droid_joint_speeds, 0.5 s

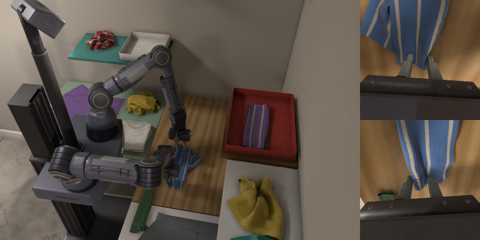R joints 2 83 35 97 -92 53 6, 408 36 775, 5 3 -100, 100 -6 5, 32. L joints 21 57 4 107 -72 20 -44, 430 260 778, 7 -4 -100, -100 6 -7, 30. Torso joints 594. Base. Camera 647 -918 2154, -13 70 -70, 99 16 -2

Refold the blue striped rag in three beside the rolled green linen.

[0.00, -0.09, 0.10, 0.01, 0.15, 0.12, -0.11, 0.71, 0.03, -0.10, 0.15, -0.01, 0.20, 0.24, -0.19, 0.70, 0.001, 0.000, 0.000, 0.000]
